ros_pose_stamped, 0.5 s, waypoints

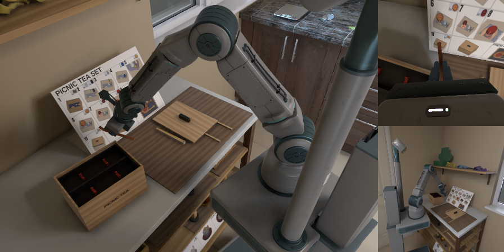R 569 327 155, 52 19 -83, 45 -89 8, 9. Base. Camera -226 583 892, 59 -44 -68, -62 -78 -3
pose: {position: {x: 0.5687, y: 0.3268, z: 0.1547}, orientation: {x: -0.928, y: -0.233, z: -0.289, w: 0.032}}
gripper: {position: 0.0089}
base: {forward: 0.0000, left: 0.0000, turn_left: 0.000}

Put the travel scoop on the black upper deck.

pose: {position: {x: 0.5413, y: 0.3645, z: 0.1766}, orientation: {x: -0.980, y: 0.040, z: -0.194, w: 0.004}}
gripper: {position: 0.0002}
base: {forward: 0.0000, left: 0.0001, turn_left: 0.000}
